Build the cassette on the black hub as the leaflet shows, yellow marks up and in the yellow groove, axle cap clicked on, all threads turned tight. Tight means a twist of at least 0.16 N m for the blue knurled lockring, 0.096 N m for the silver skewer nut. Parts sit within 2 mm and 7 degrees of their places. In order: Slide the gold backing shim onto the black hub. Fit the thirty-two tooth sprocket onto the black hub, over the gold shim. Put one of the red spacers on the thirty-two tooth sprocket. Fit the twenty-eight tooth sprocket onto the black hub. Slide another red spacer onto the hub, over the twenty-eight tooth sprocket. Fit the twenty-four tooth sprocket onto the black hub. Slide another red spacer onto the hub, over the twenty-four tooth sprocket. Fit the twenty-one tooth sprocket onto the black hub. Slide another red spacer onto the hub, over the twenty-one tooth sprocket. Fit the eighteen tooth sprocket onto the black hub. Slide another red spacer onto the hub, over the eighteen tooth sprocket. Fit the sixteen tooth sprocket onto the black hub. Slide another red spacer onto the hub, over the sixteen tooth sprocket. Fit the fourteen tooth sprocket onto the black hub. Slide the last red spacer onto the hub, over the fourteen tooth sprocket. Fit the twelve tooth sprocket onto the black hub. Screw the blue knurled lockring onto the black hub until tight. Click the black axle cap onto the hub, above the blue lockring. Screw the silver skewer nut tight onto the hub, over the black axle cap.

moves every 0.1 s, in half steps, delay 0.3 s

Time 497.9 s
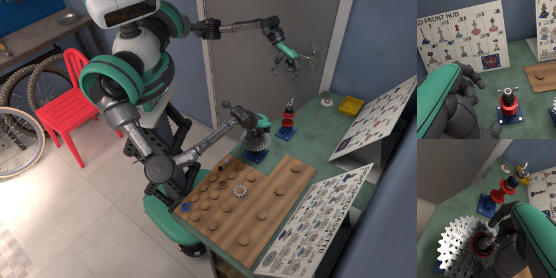C548 R527716447496600505576500565046t515506619i514589622m506543574r490541565l479539559e442679383 L562683494480591462412500547040t515491617i515415618m506457575r491460566l479461560e488665576

R500468500
R500486500
hold
hold
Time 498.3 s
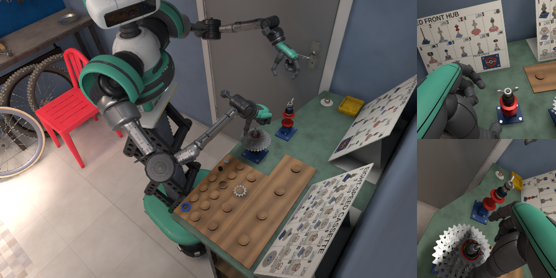C548 R527704447496600505576499565070t516489623i515603624m506543574r490540566l479539560e445676381 L562683494480591462412500547040t515491617i515415618m506457575r491460566l479461560e488665576

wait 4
Ri502500501m499500507
Ri505500501m499507526
Ri507500501m499532545
Ri506500501m501556542
Rm503550524
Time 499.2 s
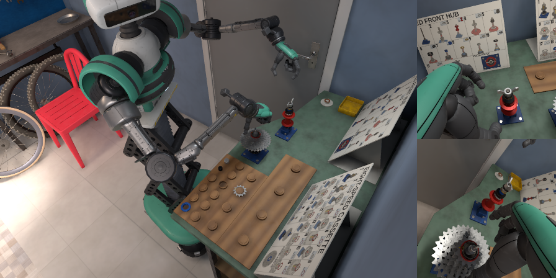C548 R527703447496600506576499565071t515488623i515606623m506543576r490540566l479539560e445675381 L562683494480591462412500547040t515491617i515415618m506457575r491460566l479461560e488665576

Rm500533505
Ri501501500m500515499
hold
R497496495t500503501i500492501m500495500
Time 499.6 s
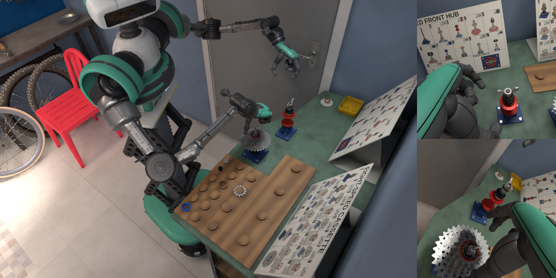C548 R527703447496600506576500565095t515488623i523605624m506592626r490540566l479539560e445675381 L562683494480591462412500547040t515491617i515415618m506457575r491460566l479461560e488665576

R491492480t500509501i500488501m500488500
R483490459498500498500t500511501i500488501m500488500
R471494432t500512500i500488500m500488500
R464500415t500511500i500495500m500495500
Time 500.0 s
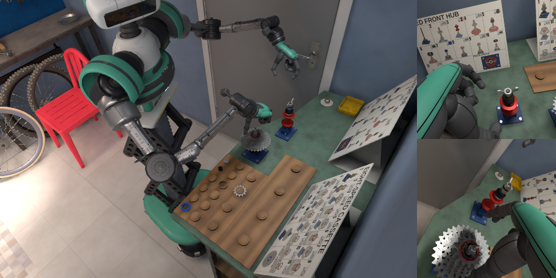C548 R527703447496600506576499565096t515488623i524606624m507606625r490540566l479539560e445675381 L562683494480591462412500547040t515491617i515415618m506457575r491460566l479461560e488665576

R459512406498500500500t500505500i500496500m500495500
R459524406t500503500m500499500
R463538409498500500500t500508500i500495500m500495499r500500499l500500499e426474457
R464548415498500498500t500502500i500498500m500498500r499500500l500501500
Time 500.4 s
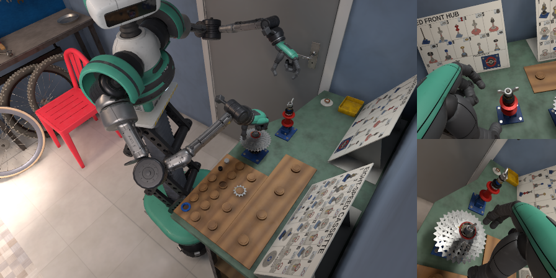C548 R522702434497600505576499565071t515503624i523588626m507589625r490540566l479539560e436673373 L562683494480591462412500547040t515491617i515415618m506457575r491460566l479461560e488665576

R465556417t500507500i500497500m500496500r500500499l500500499
R467562421498500498500t500498500i500501500m500500501r500500501l500500501
R470566428m500501500
R473572441496500499500
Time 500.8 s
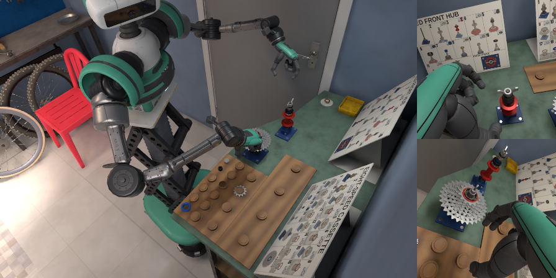C548 R514709416499600503576499565061t515510624i523585626m507586625r490540566l479539559e421668365 L562683494480591462412500547040t515491617i515415618m506457575r491460566l479461560e488665576

R481576458t500498500
R488574476498500498500l500500499
R494560489
R497542495
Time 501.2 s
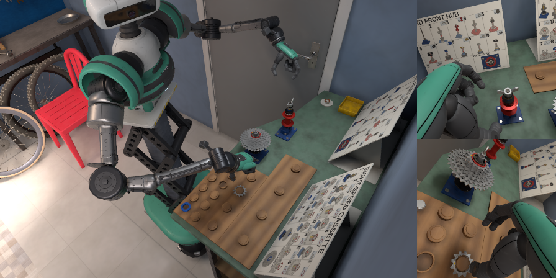C548 R507722401500600502576499565063t515508624i523586626m507586625r490540566l479539560e411665362 L562683494480591462412500547040t515491617i515415618m506457575r491460566l479461560e488665576

R498520500498500500500
hold
hold
R500500500
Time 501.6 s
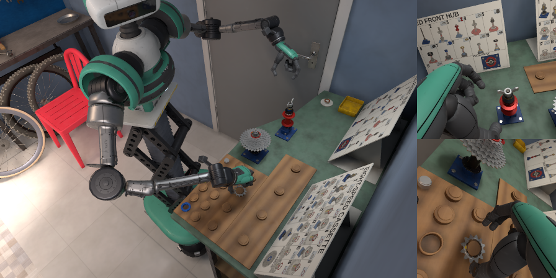C548 R506734397501600502576498565064t515508625i523586626m507587625r490540567l478539559e409668363 L562683494480591462412500547040t515491617i515415618m506457575r491460566l479461560e488665576

R500504500
R500516500500500498500
R498526500501500496500
R496526499
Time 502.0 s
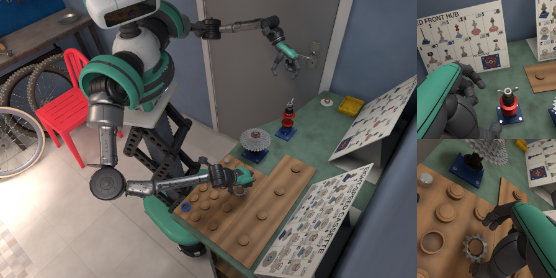C548 R506736397501600501576499565064t515508625i523586626m507587625r490540567l478539559e409669364 L562683494480591462412500547040t515491617i515415618m506457575r491460566l479461560e488665576

R498520498498500498500
R500516498
R500512500
R500506502
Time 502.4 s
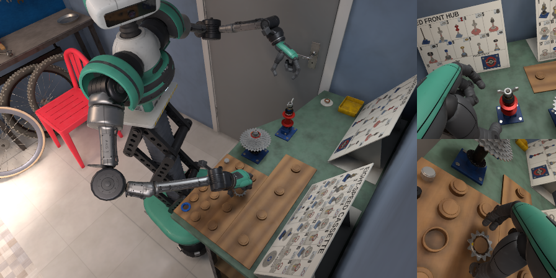C548 R505740397503600501576497565064t515508625i523586626m507587625r490540567l478539559e409670365 L562683494480591462412500547040t515491617i515415618m506457575r491460566l479461560e488665576

hold
hold
R500500500t500501500m500499500
Rt500506500i500494500m500493500
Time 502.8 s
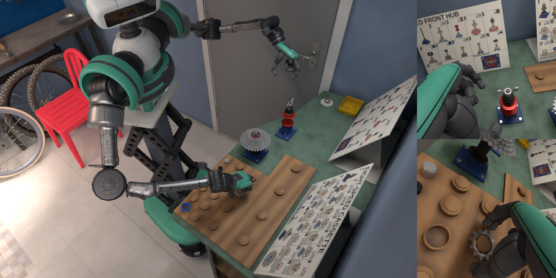C548 R505743397503600500576497565064t515508625i523586626m507587625r490540567l478539559e409671365 L562683494480591462412500547040t515491617i515415618m506457575r491460566l479461560e488665576

Rt500501500i500499500m500497500
Rt500505500i500498500m500498500r500500498
Rt500501500i500498500m500498500r500500499
Rt500504500i500495500m500495500
Rt500504500r500500501
Rt500504500i500495500m500496500
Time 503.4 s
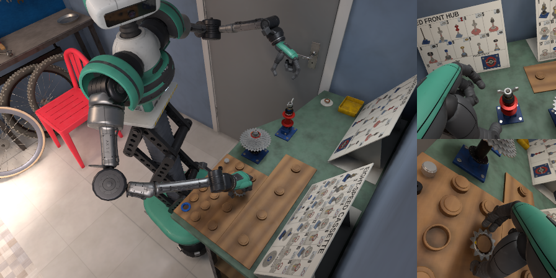C548 R505743397503600500576497565057t515511625i524583626m507583625r490540566l478539559e409671365 L562683494480591462412500547040t515491617i515415618m506457575r491460566l479461560e488665576

Rt500501500i500499500m500499500
R500492500t500505499i500498499m500497499r500500498l501500499
R500480500502502500500t500506499r500500497l501500497
R500460498502504500500t500507499i500497499m500496499
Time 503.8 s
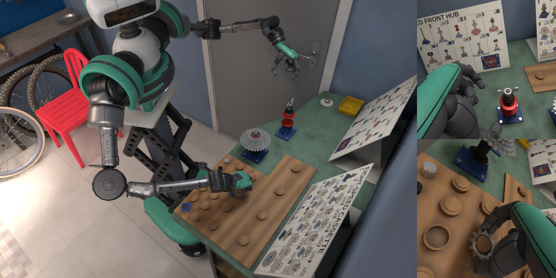C548 R505743397503600500576497565049t515514625i524578626m506579625r490540566l478539559e409671365 L562683494480591462412500547040t515491617i515415618m506457575r491460566l479461560e488665576

R500442500500504502500t500505500i500497500m500497500r500500497l500500497
R505418509500506502500t500498501i500500501m500500501r500500502l500500502
R510402524500508500500r500500502
R520404548500510500500
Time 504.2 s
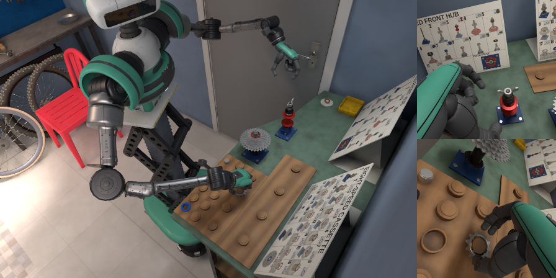C548 R505737397503600501577497563041t515520624i523576625m506575624r490540563l479539557e408670364 L562683494480591462412500547040t515491617i515415618m506457575r491460566l479461560e488665576

R529418570500510502500t500499500m500501500r500500502l500500502
R535428583500510502500l500500501
R538432588500510500500
R539440592500510500500
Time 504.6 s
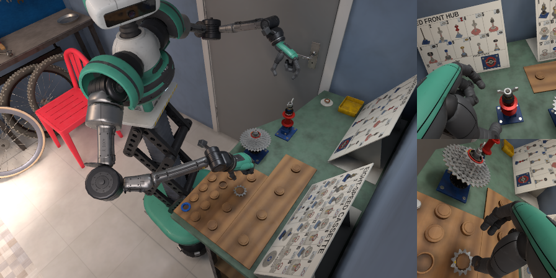C548 R507721402503600500580498559043t515518625i524576626m506576625r490540565l479539559e409665361 L562683494480591462412500547040t515491617i515415618m506457575r491460566l479461560e488665576

R541448596502510500500
R542464602500508500500
R542478602500508500500e586524555
R537498593500508500500
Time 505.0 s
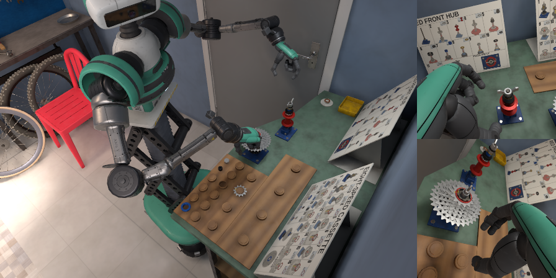C548 R516706422502600500585498553044t515518625i524576626m507576625r490540566l479539560e421670366 L562683494480591462412500547040t515491617i515415618m506457575r491460566l479461560e488665576

R531514578500508500500
R520532552500508500500
R511542530500506500500
R504548513500504500500
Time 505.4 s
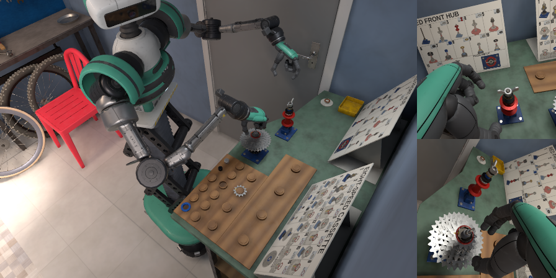C548 R525703442501600500588499547044t515518625i524576626m507576625r490540566l479539560e438676377 L562683494480591462412500547040t515491617i515415618m506457575r491460566l479461560e488665576

R499542504500504498500
R498526500
hold
hold
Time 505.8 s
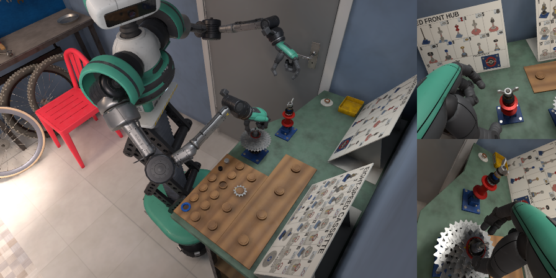C548 R527711447500600500590500544044t515518625i524576626m507576625r490540566l479539560e442680384 L562683494480591462412500547040t515491617i515415618m506457575r491460566l479461560e488665576

hold
R500474498t500495500i500505500m500505500
R497450491t500490500i500510500m500510500
R486440465
R472448435
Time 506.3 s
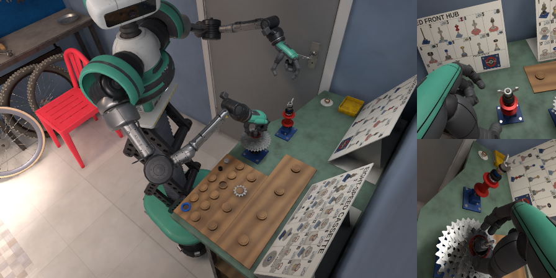C548 R527714447501600500590499543044t515518625i524576626m507576625r490540566l479539560e441681384 L562683494480591462412500547040t515491617i515415618m506457575r491460566l479461560e488665576

R463472409
R456498397
R457524395
R458540400
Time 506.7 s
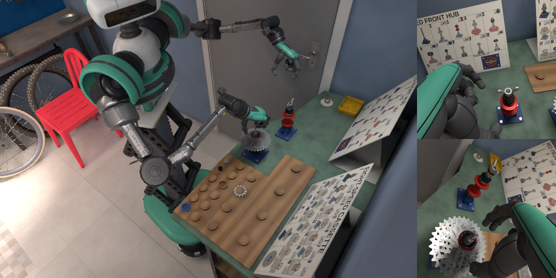C548 R525705443502600500590498543062t515509625i524585626m507585625r490540566l479539560e438677378 L562683494480590462412500547040t515491617i515415618m506457575r491460566l479461560e488665576

R461554404
R463562409
R464570415
R466574423
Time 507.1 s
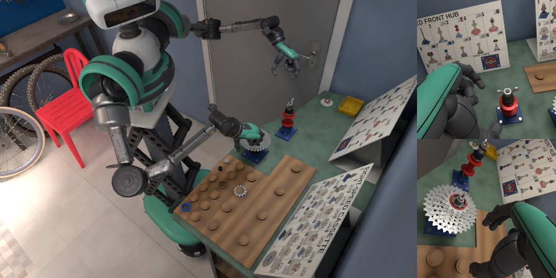C548 R515707420502600500590498543063t515508625i524586626m507586625r490540566l479539560e422671367 L562683494480591462412500547040t515491617i515415618m506457575r491460566l479461560e488665576

R475580441
R484582461
R491572480
R495552493
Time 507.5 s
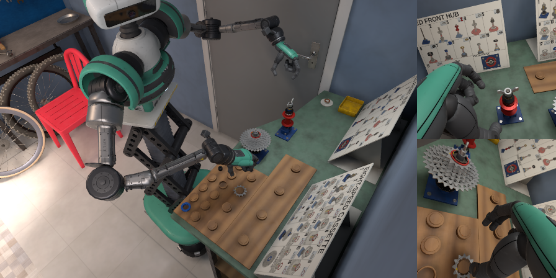C548 R508720403502600500590498543063t515508625i524586626m507586625r490540566l479539560e408665362 L562683494480591462412500547040t515491617i515415618m506457575r491460566l479461560e488665576

R498526500
hold
hold
R500500500
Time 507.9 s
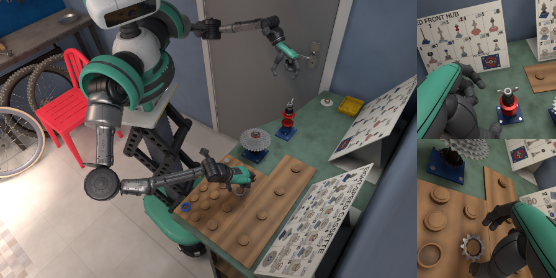C548 R506734397501600500590499543063t515508625i524586626m507586625r490540566l479539560e406667363 L562683494480591462412500547040t515491617i515415618m506457575r491460566l479461560e488665576

R500502500
R502514500
R502524500
R500528500
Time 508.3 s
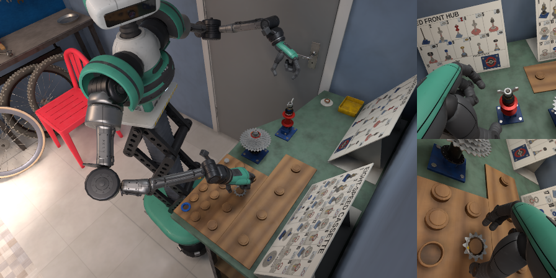C548 R505736397502600500590499543063t515508625i524586626m507586625r490540566l479539560e406668363 L562683494480591462412500547040t515491617i515415618m506457575r491460566l479461560e488665576

R500522500
R500518500500502502500
R500512502
R500506500500500500500
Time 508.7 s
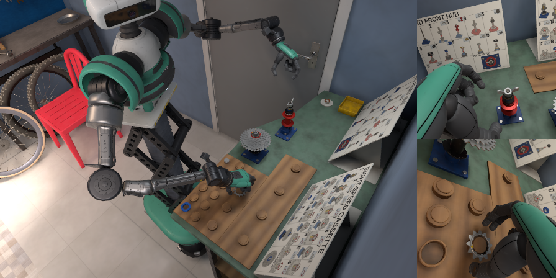C548 R506741397501600500590499543063t515508625i524586626m507586625r490540566l479539560e406670364 L562683494480591462412500547040t515491617i515415618m506457575r491460566l479461560e488665576

hold
hold
R500500500
Rt500503500i500498500m500497500
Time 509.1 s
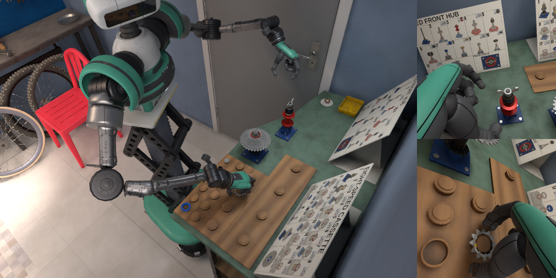C548 R506743397501600500590499543063t515508625i524586626m507586625r490540566l479539560e407671365 L562683494480591462412500547040t515491617i515415618m506457575r491460566l479461560e488665576

Rt500505500i500492500m500495500
Rt500505500i500491500m500495500
Rt500504500i500495500m500495500
Rt500504500i500497500m500495500
hold
Rt500500499i500499500m500499500
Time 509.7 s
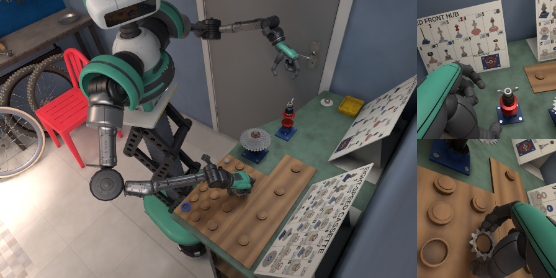C548 R506743397501600500590499543054t515512625i524579626m506582625r490540566l479539560e407671365 L562683494480591462412500547040t515491617i515415618m506457575r491460566l479461560e488665576

Rt500504499i500497499m500498499r500500498l500500499
Rt500506499r500500497l501500497
R500498500t500507500i500496500m500497500
R500492500m500497500r500500497l501500497
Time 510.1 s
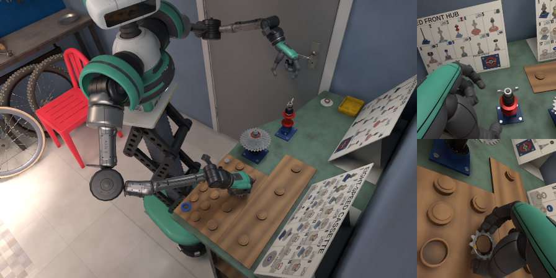C548 R506743397501600500590499543050t515513625i524578626m506578625r490540566l479539560e407671365 L562683494480591462412500547040t515491617i515415618m506457575r491460566l479461560e488665576

R500482500m500496500r500500497l500500497
R500466498500502500500t501507499i499496499m500496499
R500452500500504500500r500501497l500501498
R503430505500506500500
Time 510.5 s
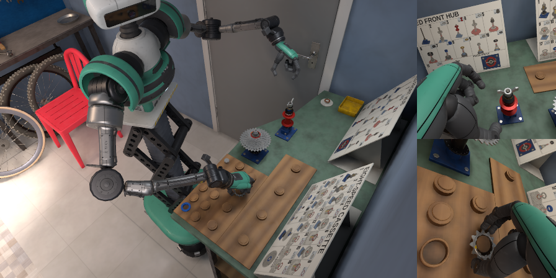C548 R506743397501600500590499543048t515514624i524577626m506578625r491540563l479539557e407671365 L562683494480591462412500547040t515491617i515415618m506457575r491460566l479461560e488665576

R506414513500508500500t499499501i500503501m500501501r499500503l500500503e501468482
R515410533500510500500t499497501m500502501
R522418552502510500500
R522442552r500500502l500500502
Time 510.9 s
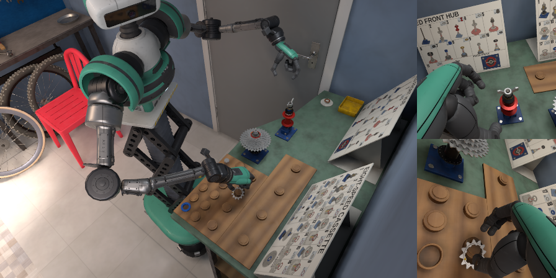C548 R506733397501600500592499540038t516520623i523573625m506574625r491540560l479540554e406667363 L562683494480591462412500547040t515491617i515415618m506457575r491460566l479461560e488665576

R511472528500502500500r500500502l500500502
Rr500500502
hold
Rt500499500i500501500m500501500
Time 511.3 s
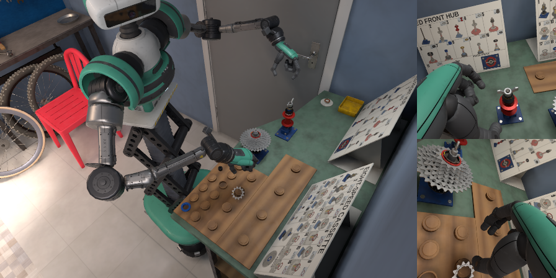C548 R510717406501600500594499535044t515518624i523576626m506576626r490540564l479539557e410666362 L562683494480591462412500547040t515491617i515415618m506457575r491460566l479461560e488666576

R497496495502506500500t500493500i500507500m500507500l501500501
R495494491504514499500t500490500i500510500m500510500
R491494482509522497500
R485498471511528496500
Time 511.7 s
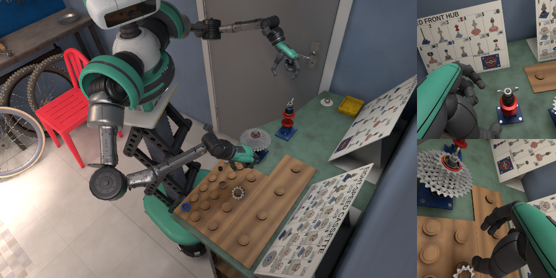C548 R510716407501600500594499534044t515517624i523576626m506576626r490540565l478539559e410667362 L562683494480591462412500547040t515491617i515415618m506457575r491460566l479461560e488666576

R480500464513532496500
R480502464513534496500
R481506466512534498500
R484512473512534498500
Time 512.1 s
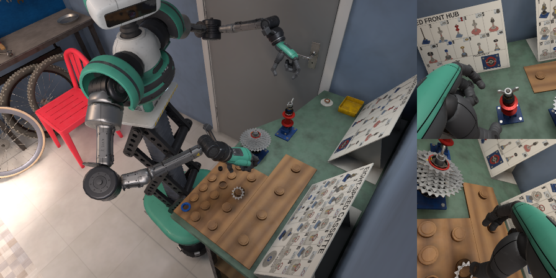C548 R508715403503600505598496520063t515508624i523586626m507586626r490540566l479539560e406664361 L562683494480591462412500547040t515491617i515415618m506457575r491460566l479461560e488666576

R488518478513534496500
R490522484513534496500
R494526489513534496500
R495530493512534498500
